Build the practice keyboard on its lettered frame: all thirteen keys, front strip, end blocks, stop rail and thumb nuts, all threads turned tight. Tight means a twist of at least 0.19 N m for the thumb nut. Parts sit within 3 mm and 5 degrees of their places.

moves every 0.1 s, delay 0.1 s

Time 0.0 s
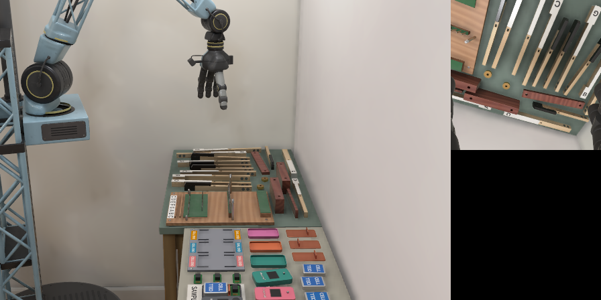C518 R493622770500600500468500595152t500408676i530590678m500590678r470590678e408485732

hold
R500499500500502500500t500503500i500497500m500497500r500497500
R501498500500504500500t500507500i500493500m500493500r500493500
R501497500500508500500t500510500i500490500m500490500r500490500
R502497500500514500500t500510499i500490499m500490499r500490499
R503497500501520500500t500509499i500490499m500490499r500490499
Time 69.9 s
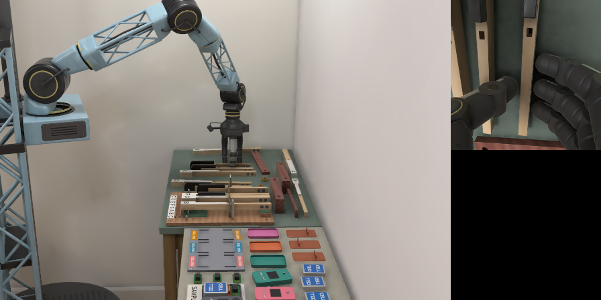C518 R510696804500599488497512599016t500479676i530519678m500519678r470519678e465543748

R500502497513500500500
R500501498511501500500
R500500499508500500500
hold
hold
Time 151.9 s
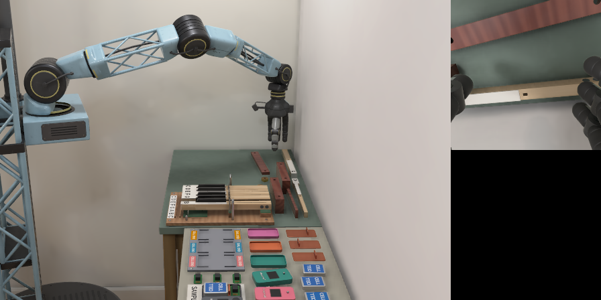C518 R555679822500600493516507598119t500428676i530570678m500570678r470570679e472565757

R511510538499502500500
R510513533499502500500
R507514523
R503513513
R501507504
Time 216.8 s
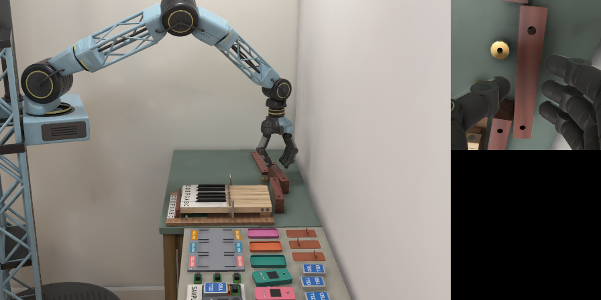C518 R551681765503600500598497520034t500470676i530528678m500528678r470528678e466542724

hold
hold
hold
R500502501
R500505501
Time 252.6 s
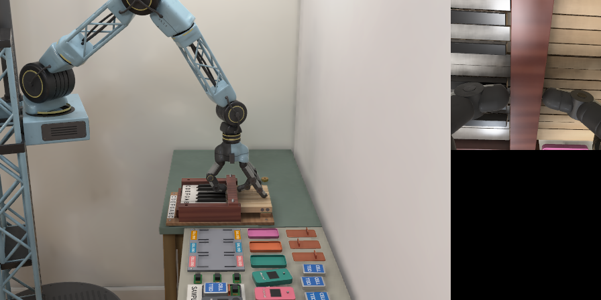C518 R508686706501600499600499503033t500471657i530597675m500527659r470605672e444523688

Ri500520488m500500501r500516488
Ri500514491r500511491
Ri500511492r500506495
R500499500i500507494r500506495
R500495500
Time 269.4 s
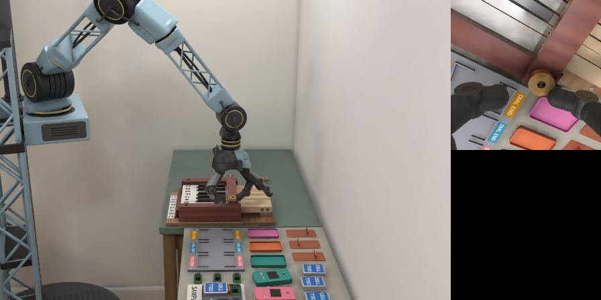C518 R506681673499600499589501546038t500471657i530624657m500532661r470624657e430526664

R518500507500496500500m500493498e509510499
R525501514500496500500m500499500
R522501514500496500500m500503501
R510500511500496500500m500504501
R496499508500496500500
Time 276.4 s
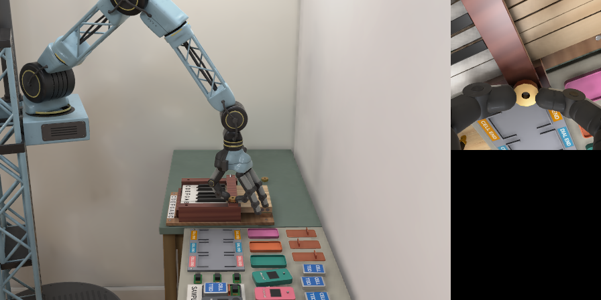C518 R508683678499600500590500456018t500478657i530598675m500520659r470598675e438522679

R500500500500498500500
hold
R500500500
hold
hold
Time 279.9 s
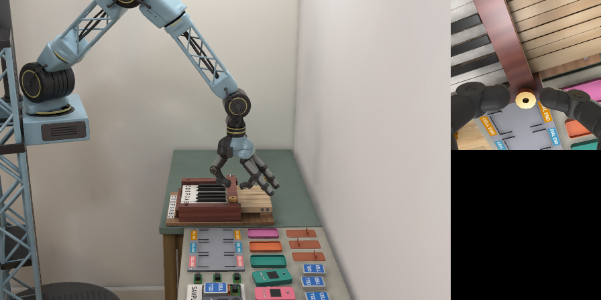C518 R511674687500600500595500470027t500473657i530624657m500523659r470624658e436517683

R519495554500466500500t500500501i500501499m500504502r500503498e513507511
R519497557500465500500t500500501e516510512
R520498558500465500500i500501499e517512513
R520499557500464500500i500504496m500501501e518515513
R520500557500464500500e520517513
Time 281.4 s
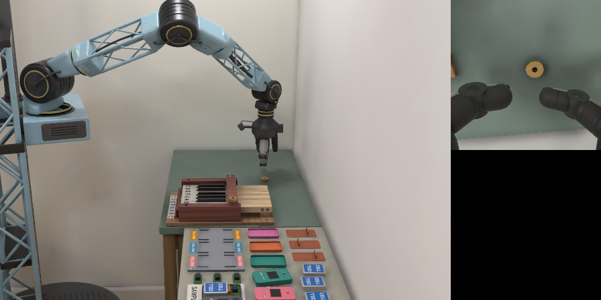C518 R539684767500600499513501599026t500474658i530621661m500524660r470625657e467549708

R501516503
R500508500i500503497
hold
Ri500503497
Ri500503497
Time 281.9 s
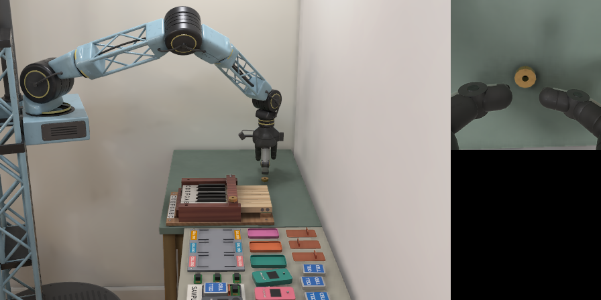C518 R540692769501600499508501600026t500474658i530619662m500524660r470625657e469554710

R499500500i500506494
R500503500
R500507500e502507498
R500514501
R500519500
R500518500
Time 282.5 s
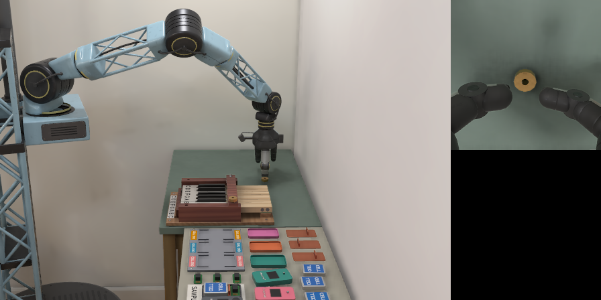C518 R540695769501600499508501600026t500474658i530619662m500524660r470625657e470557710

R499515500
R500510500500500500500
R500506500
R500503500
Ri500506494
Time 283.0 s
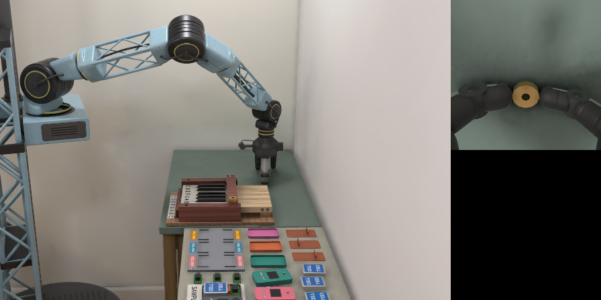C518 R540702769500600499508501600026t500474658i530619662m500524660r470625657e472561711

Ri500506494
Rt500502500m500498500
Rt500505500i500505495m500495500
Rt500501500i500505496m500499500
Rt500506497i500503498m500489495r500498502
Rt500512493i500499501m500479488r500494505
Rt500518490i500494505m500472483r500492507
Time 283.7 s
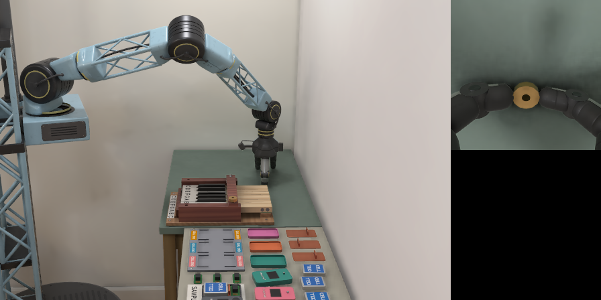C518 R540702769500600499508501600023t500475658i530622660m500522660r470625657e472561711

Rt500517491i500492507r500492506
Rt500518491i500490507m500473484r500492506
Ri500490507r500492506
Ri500492506r500492506
Ri500492506r500492506
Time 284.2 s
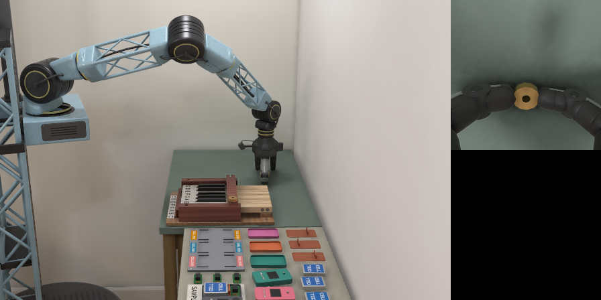C518 R540702770501600500508500600019t500478657i530616664m500520659r470617664e472561711

hold
R500497498i500492506r500492505
R500491498
R499481498498499501500r500492505
R498470499499498501500r500492505e493483495
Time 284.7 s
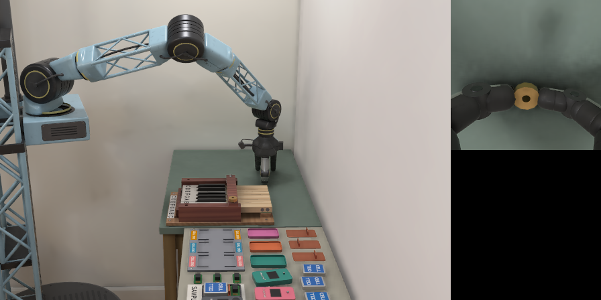C518 R540700769501600500508500600019t500478657i530610669m500520659r470609669e471560710

R494460494500495500500r500492505e488474487
R489456487500490500500e483469481
R481459478500482500500e479468473
R473467471500476500500e476472464
R467479463500470500500
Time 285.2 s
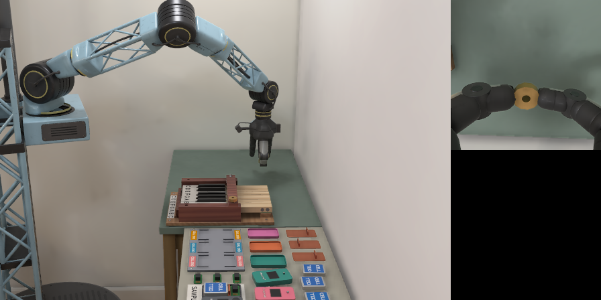C518 R535681764501600500492500600019t500478657i530608671m500520659r470600675e464546702

R464488459500467501500
R463496459500466501500
R465500462501468501500e476495457
R469503466500472501500e479500462
R475504471500477501500e483501469
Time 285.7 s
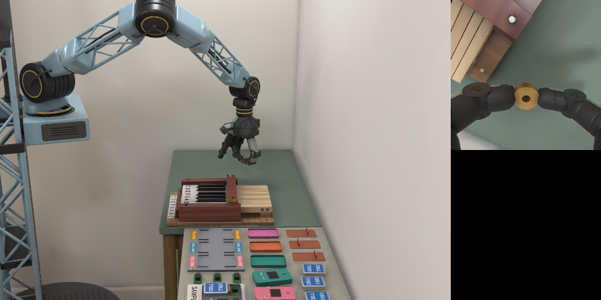C518 R517675744501600500439500579019t500478657i530608671m500520659r470600675e450537681

R480505478500482501500
R484505483500486501500
R490506489500491501500
R494506494500495501500
R498505498
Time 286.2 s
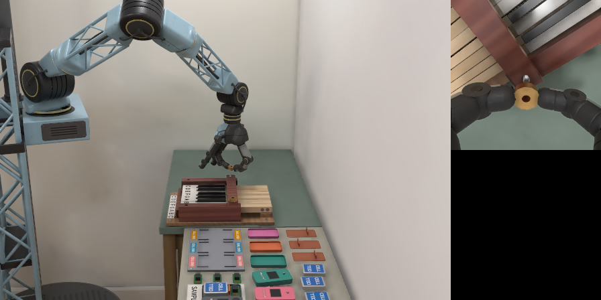C518 R507678733499600500418499557019t500478657i530608671m500520659r470600675e444537669

R499502499
R500500500500500500500
hold
hold
R500501500
R500503500
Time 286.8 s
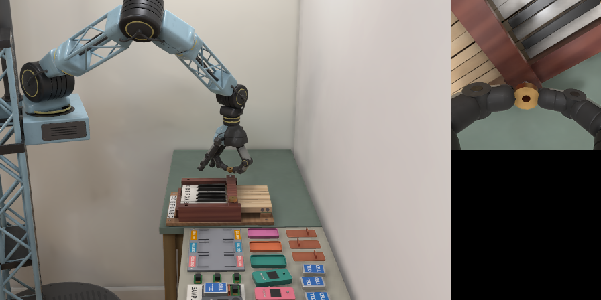C518 R507679733499600500417499555019t500478657i530608671m500520659r470600675e444538669

R500504500
R500504500
R500503500
R500503500
R500502500
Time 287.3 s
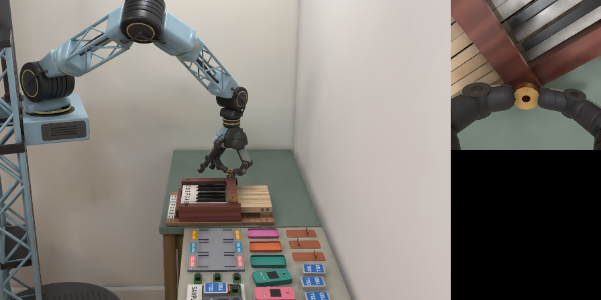C518 R507681733499600500417499555019t500478657i530608671m500520659r470600675e445539669

R500502500
hold
hold
R500500500
hold
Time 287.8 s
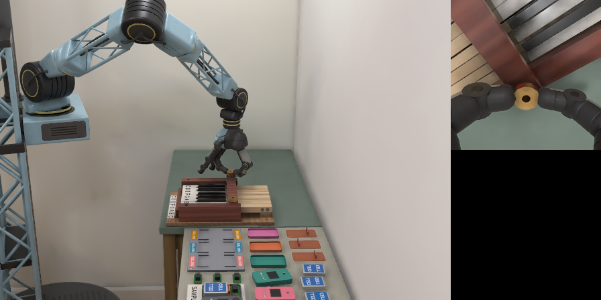C518 R507682733499600500417499555019t500478657i530608671m500521659r470600675e445540669

R500500500500502500500t500516491m500474486
R500500500499512499500t500515492m500476487
R500500500499523499500t500514493m500477488e501490512
R500499501499533499500t500513493m500478488e501489513
R499499500499539500500t500513494m500478489
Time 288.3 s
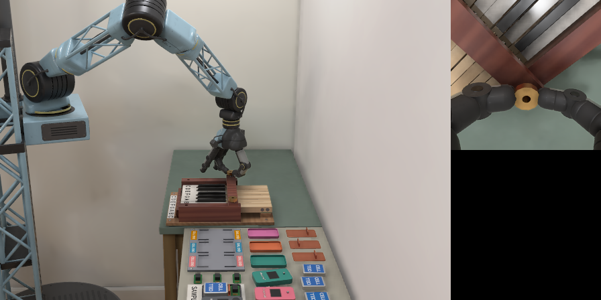C518 R507682733500600499431500572019t500478657i530608671m500521659r470599675e446537672

R500499500500541500500t500512493m500479489
R500499500500541500500t500512494m500480490
R500499500500542500500m500481491e500487517
R500499500500541500500t500511494
R500499500500535500500
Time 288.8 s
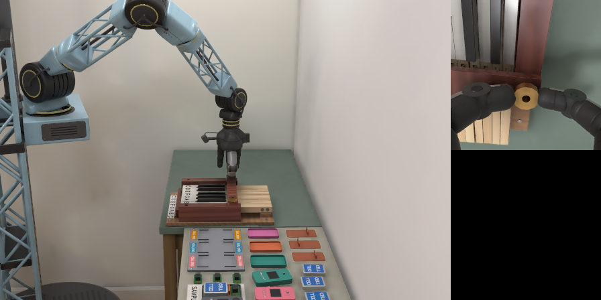C518 R507682733500600499500501600020t500478657i530608671m500521659r470599675e446531680

R500499500500527500500t500508496m500486494
R500499500500515500500t500503499m500495498
Rt500500499m500499500
Rt500499500m500500499
Rm500500499
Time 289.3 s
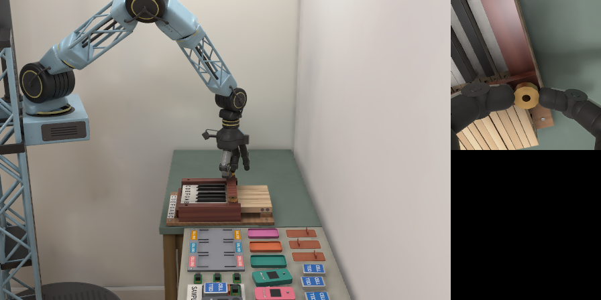C518 R507682733500600500532500595023t500476658i530608671m500522660r470599675e446527686

Rt500499499m500500499
Rt500497499m500502499
Rt500495500i500506496m500504500r500508495
Ri500507495m500505500r500514491
Rm500503501r500519487
Ri500511491m500501500r500515489
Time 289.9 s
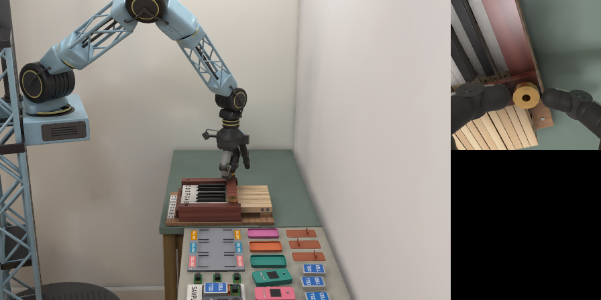C518 R507682733500600499531500595032t500471657i530612668m500527660r470609669e446527686

Rr500511491
Ri500509493m500499500r500507494
Ri500509492
Ri500505496
R498499501i500503497
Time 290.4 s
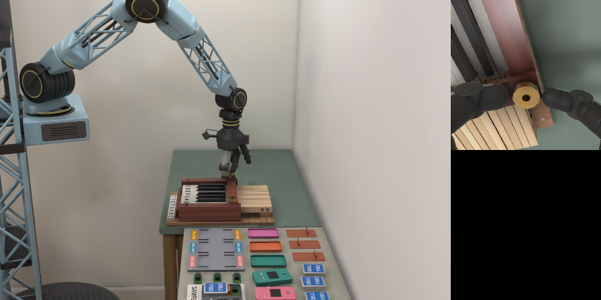C518 R507682733500600499531500595033t500470658i530623659m500527660r470624658e446527686

R491497503500499500500t500501500r500501499
R483495503500497500500i500501499e493492499
R483496493500496500500i500504496e491493492
R490498482500496500500i500504496e491497487
R500500485500496500500e495502489
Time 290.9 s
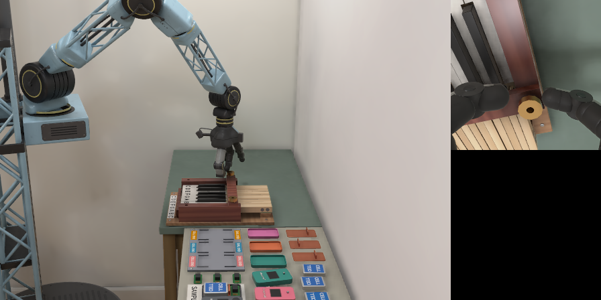C518 R501681731500600499527501596032t500471658i530622659m500527660r470625657e444524685

R508501496500496500500
R514501500499496500500i500504496
R518501498500496500500
R518501494500497501500
R516501492500497500500m500493499
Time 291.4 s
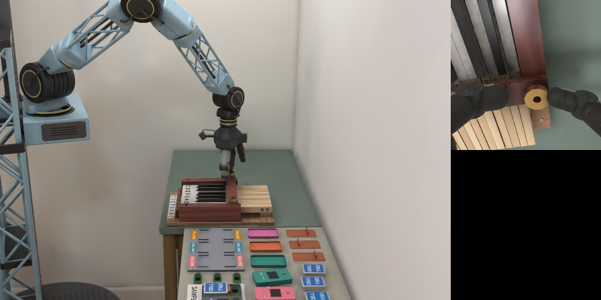C518 R506681730500600500519500598038t500471658i530622660m500533661r470625657e444526682

R513502491499497500500m500491498
R510502493499496500500m500490498
R507501505500496500500m500489498
R506501518500496500500m500491498
R505500528500496500500
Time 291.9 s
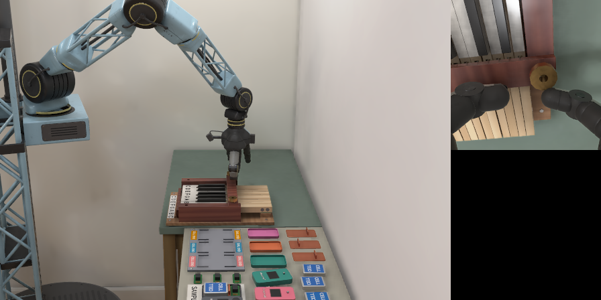C518 R511681729500600500513500599030t500471657i530622660m500524660r470625657e446530680

R503500527499496500500m500502500e510504513
R497500514500496500500m500505501e504501505
R491500501500496500500e497497498
R485500497500496500500
R480501499500496500500
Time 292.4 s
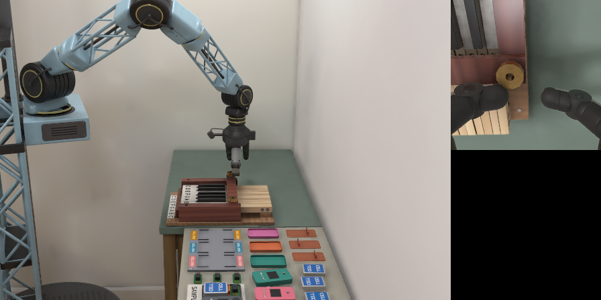C518 R511681736500600499504501600035t500468659i530622660m500526660r470625657e448531684

R479501503501496500500
R482501506501497500500t500505499
R485501508500497500500
R487501507500496500500t500507498
R493501496500495500500t500508498
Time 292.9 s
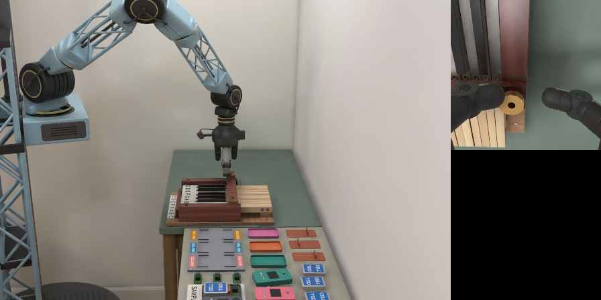C518 R502681737500600499498501600037t500466659i530622660m500526660r470625657e445527684

R499501481501496501500t500508497
R502500472501496501500t500503499e491505477
R504500473500496500500t500499500e492505478
R506500486500496500500t500497501e497505488
R509500500500496500500e503506498
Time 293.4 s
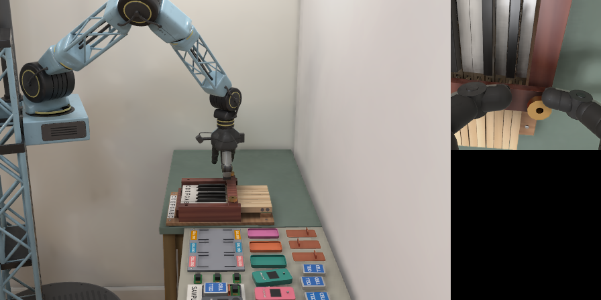C518 R502681727500600499490501599031t500473657i530622660m500528660r470625657e442528677

R513500505500496500500e506507502
R517500504500497500500e507508502
R517501501499497500500m500495499e507509501
R516501499499497500500m500492498
R515502496500497500500m500490498
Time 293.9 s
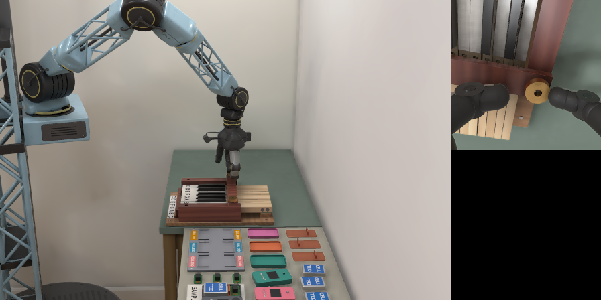C518 R509681730500600499482501598039t500471658i530622660m500533661r470625657e444532677

R512502497500496500500m500490497
R505501507499496499500m500489497
R498500519499496499500
R495500527500496500500
R494500525500496500500m500502501
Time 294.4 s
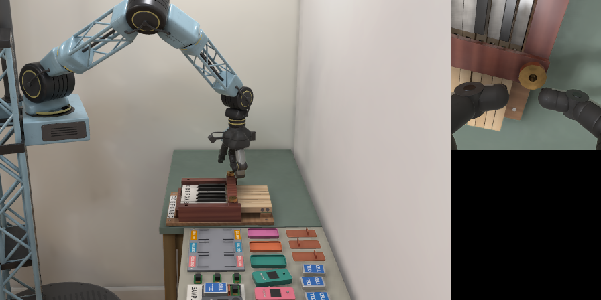C518 R512681734500600499476501597028t500471658i530622660m500522659r470625657e447534679

R492500513500496500500m500505501
R490500500500496500500e496498495
R487500492500496500500m500503501
R482501490500496501500t500502499
R479501495501497501500
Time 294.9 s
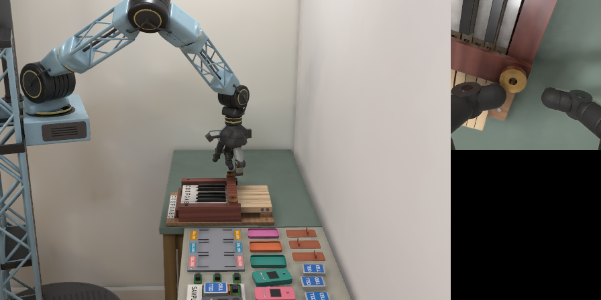C518 R508681736500600499468501595035t500467659i530622660m500526660r470625657e448533680

R482501499501497500500t500505498
R483501502500496500500t500506498
R485501502500496500500t500508498
R496501494500496500500t500508498
R507500482500496500500t500507498e496507484
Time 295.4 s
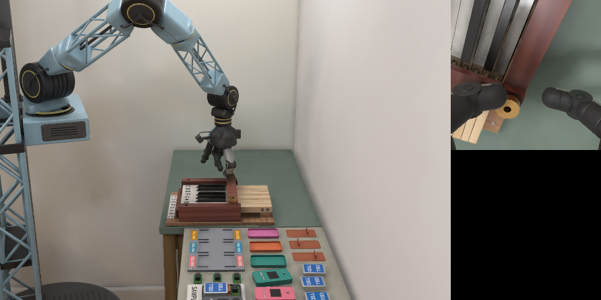C518 R500681735501600499462501592033t500470658i530622660m500527660r470625657e444530679

R511500475500496501500t500501499e495510480
R512500476501496501500t500498501
R510500489500496500500t500497501
R509500502500496500500
R510500510500496500500
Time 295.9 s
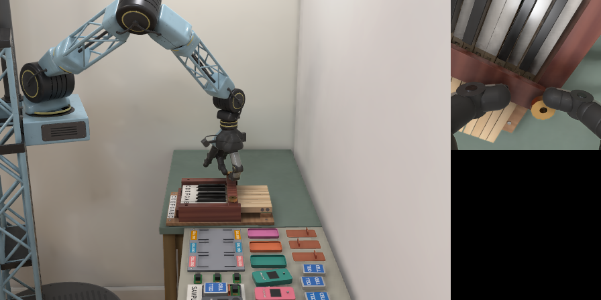C518 R505681726500600499454500589032t500472658i530622660m500528660r470625657e442533671

R515500512500496499500
R518501509499497499500
R517501505499497499500m500493498
R515502502500497500500m500491498
R512501502500497500500m500490498
